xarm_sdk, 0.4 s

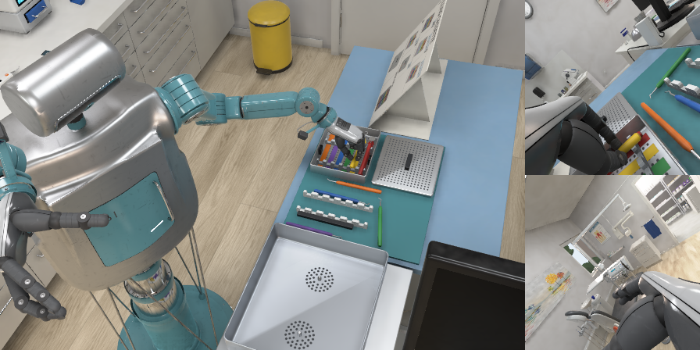R 510 -152 706, 83 55 -10, 54 -84 -11, 96, tips 15 -12 123, 21 106 124, 4 106 125. L 211 654 59, 19 11 -98, -85 -49 -22, 0, tips 15 -36 124, 16 -56 126, 6 -44 66. Base. Camera 947 -158 1233, -55 36 -75, 63 77 -9
right.set_servo_cartesian([509.5, -151.6, 705.6, -134.5, -81.4, -12.4])
right.set_gripper_position(850)
right.move_thumb(15.0, -12.0, 123.1)
right.move_index(21.2, 105.6, 124.3)
right.move_middle(4.0, 106.3, 125.3)
left.set_servo_cartesian([211.0, 654.0, 59.0, -167.2, -0.3, -60.2])
left.set_gripper_position(0)
left.move_thumb(15.0, -36.1, 124.1)
left.move_index(16.1, -55.5, 125.5)
left.move_middle(6.2, -44.3, 65.6)
base.move(0.0, 0.0, 0.0)

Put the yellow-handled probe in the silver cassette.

right.set_servo_cartesian([509.5, -151.8, 705.6, -134.5, -81.4, -12.5])
left.set_servo_cartesian([212.9, 655.1, 69.7, -180.0, -0.1, -60.1])
left.move_thumb(16.0, -47.5, 120.3)
left.move_index(18.0, -44.1, 121.4)
left.move_middle(6.2, -44.3, 62.9)
base.move(-0.2, 0.1, 0.0)
